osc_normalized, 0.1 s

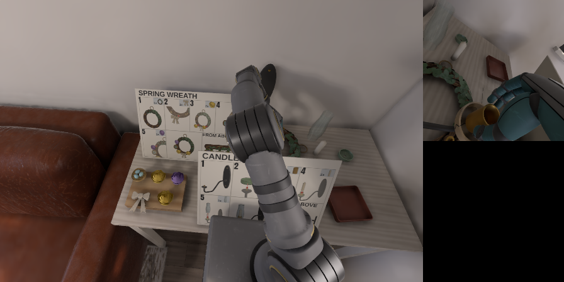R 497 15 198, 1 -1 -100, -42 -91 0, 37, tips 13 15 104, 18 65 105, 3 64 105. Base. Camera 12 168 776, 57 7 -82, 12 -99 0

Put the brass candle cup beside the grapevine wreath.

[0.002, 0.002, 0.000, 0.012, 0.010, -0.139, 0.25, 0.001, 0.030, 0.000, 0.001, -0.032, 0.002, 0.000, -0.027, 0.001, 0.000, 0.000, 0.000]
